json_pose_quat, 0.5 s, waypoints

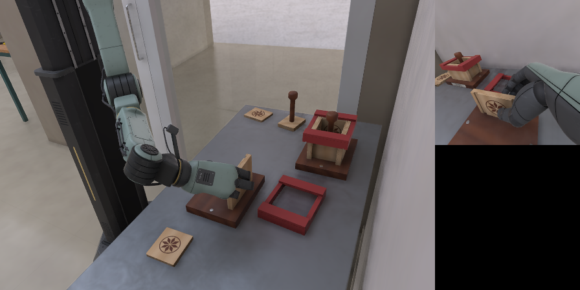R 589 -188 98, 5 70 -72, 100 0 7, 30, tips 20 32 148, 30 80 150, 9 81 149, -14 49 72. Base. Camera 878 -773 635, -41 73 -54, 89 44 -9
{"arm": {"position": [0.589, -0.188, 0.098], "rotation": [0.244, -0.645, -0.665, -0.287], "gripper": 0.030, "thumb": [0.020, 0.032, 0.148], "index": [0.030, 0.080, 0.150], "middle": [0.009, 0.081, 0.149], "ring": [-0.014, 0.049, 0.072]}, "base": [0.000, 0.000, 0.000]}

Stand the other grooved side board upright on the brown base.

{"arm": {"position": [0.589, -0.188, 0.116], "gripper": 0.033, "thumb": [0.020, 0.030, 0.148], "index": [0.030, 0.082, 0.150], "middle": [0.008, 0.083, 0.150], "ring": [-0.014, 0.048, 0.079]}}
